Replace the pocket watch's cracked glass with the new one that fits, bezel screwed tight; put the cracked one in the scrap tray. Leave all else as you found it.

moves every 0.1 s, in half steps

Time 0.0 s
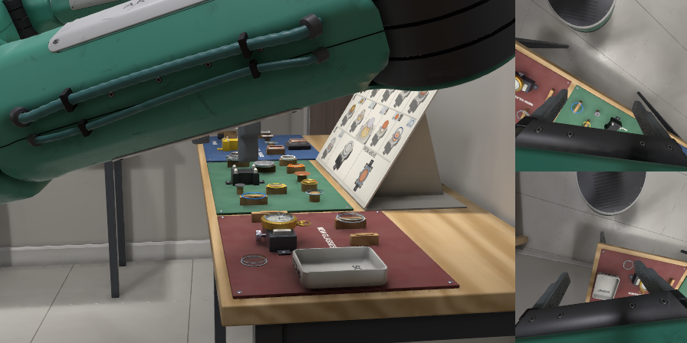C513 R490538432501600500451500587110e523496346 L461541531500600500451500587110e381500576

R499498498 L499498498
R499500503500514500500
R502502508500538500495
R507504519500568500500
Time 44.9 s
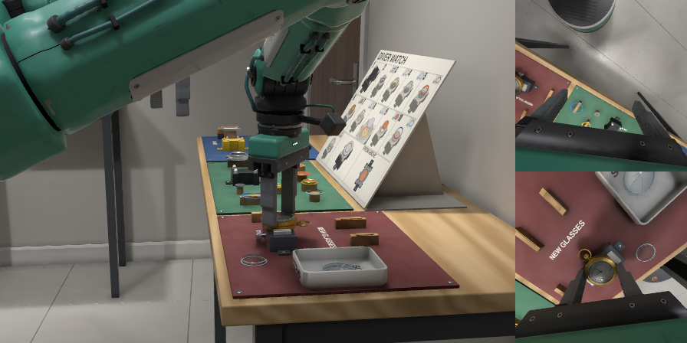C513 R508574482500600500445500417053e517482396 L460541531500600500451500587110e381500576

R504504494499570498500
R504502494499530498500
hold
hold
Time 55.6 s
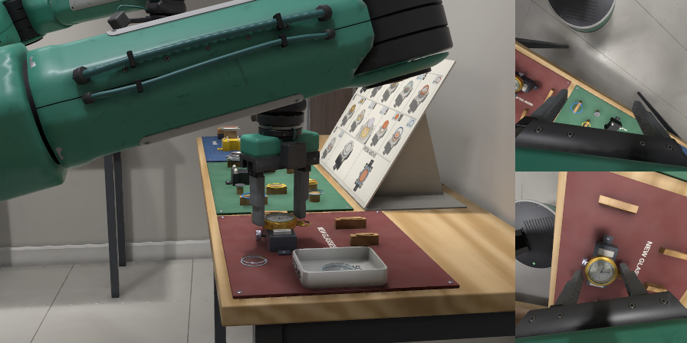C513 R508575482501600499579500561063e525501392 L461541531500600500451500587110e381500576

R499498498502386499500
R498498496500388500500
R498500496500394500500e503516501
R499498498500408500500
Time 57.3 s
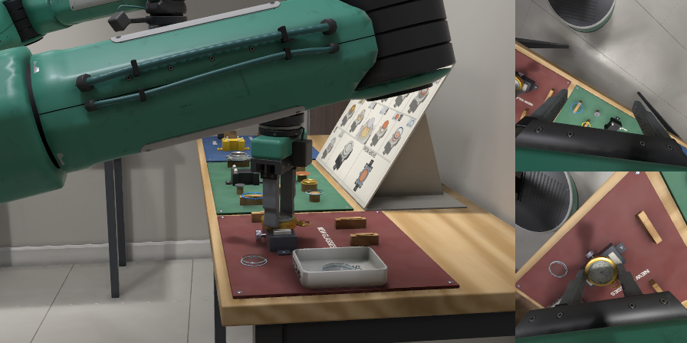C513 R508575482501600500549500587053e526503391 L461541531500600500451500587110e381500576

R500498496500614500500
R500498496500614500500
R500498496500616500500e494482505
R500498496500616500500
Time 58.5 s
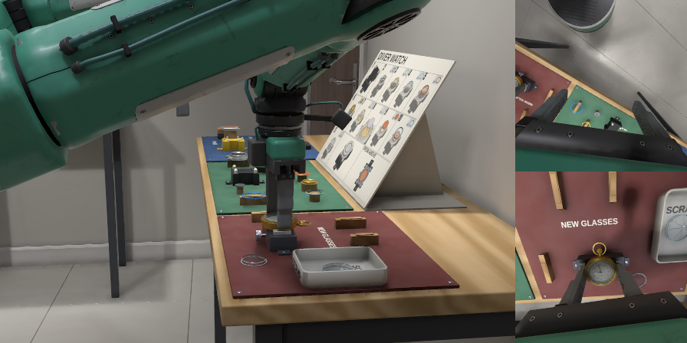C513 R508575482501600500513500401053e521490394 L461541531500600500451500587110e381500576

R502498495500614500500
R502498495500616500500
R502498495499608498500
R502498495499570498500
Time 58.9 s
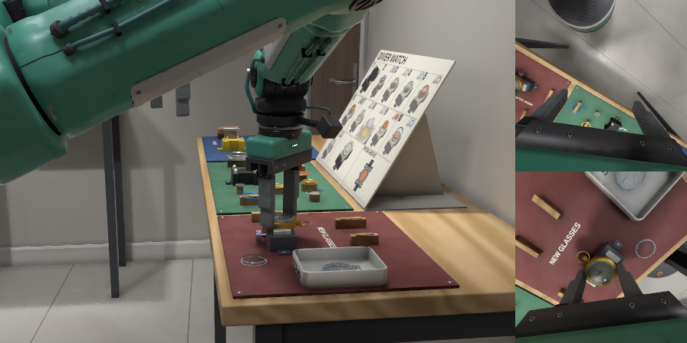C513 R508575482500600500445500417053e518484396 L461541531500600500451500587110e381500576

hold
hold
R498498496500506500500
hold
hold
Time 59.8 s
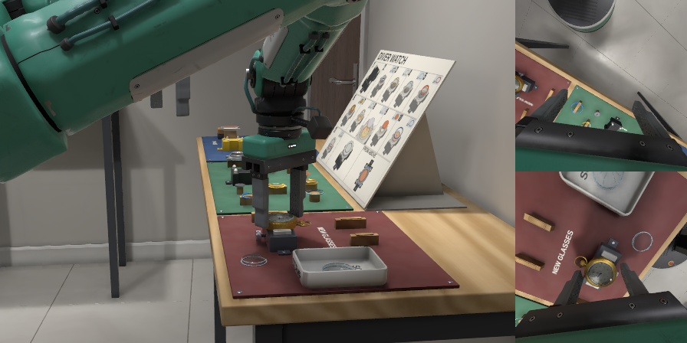C513 R508575482501600500429501430065e517483396 L461541531500600500451500587110e381500576

R502498499
R501492497
R499484498501500502507
R498470496
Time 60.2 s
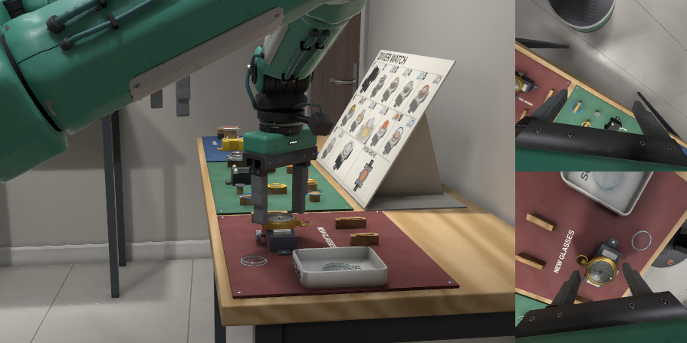C513 R508573482500600500429500430072e517482395 L461541531500600500451500587110e381500576

R498458496500500500516
R492436497
R483420497500500500516
R473416495
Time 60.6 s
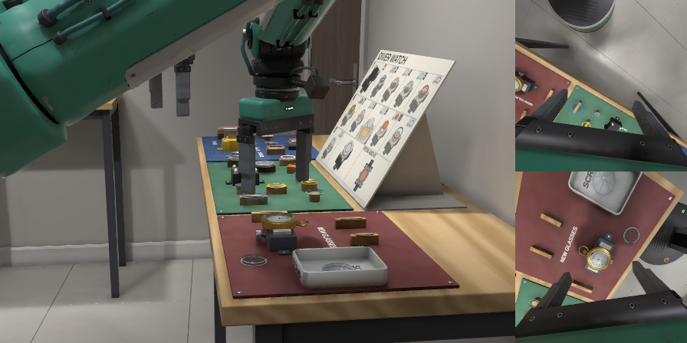C513 R506559482500600500429500430103e515477393 L461541531500600500451500587110e381500576

R465424492500500500507
R471444494
R480464496
R489484496
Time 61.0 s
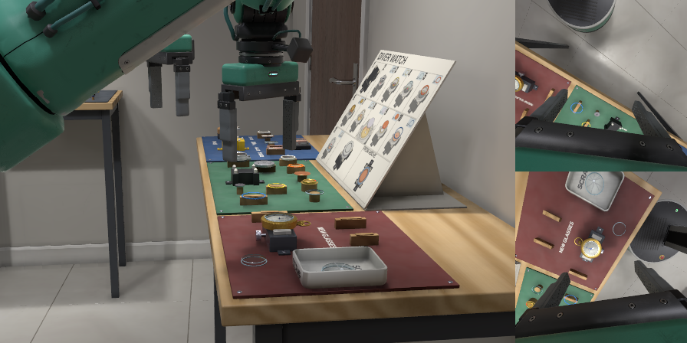C513 R501549481501600500429500430110e512471391 L460541531500600500451500587110e381500576

hold
hold
hold
hold
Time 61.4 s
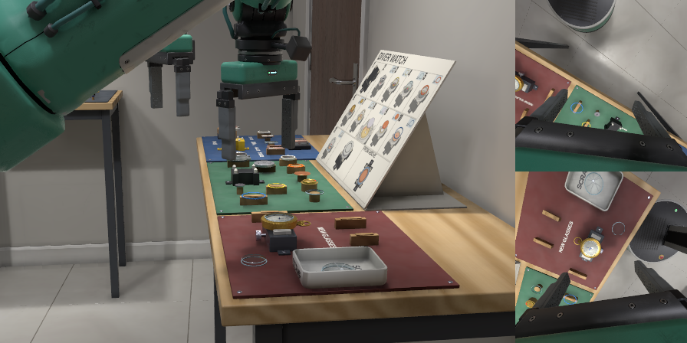C513 R501548481501600500429500430110e511471391 L461541531500600500451500587110e381500576

hold
hold
hold
hold
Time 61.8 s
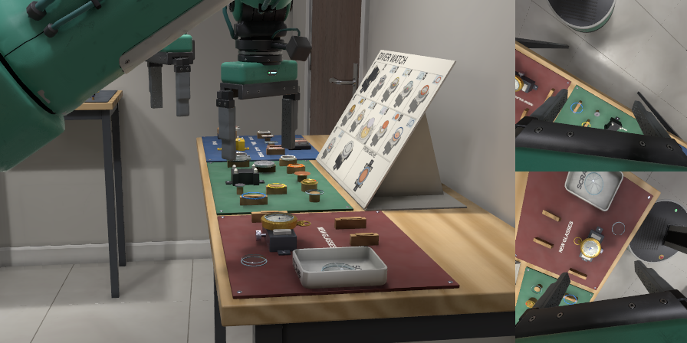C513 R501548481501600500429500430110e512471391 L461541531500600500451500587110e381500576

done
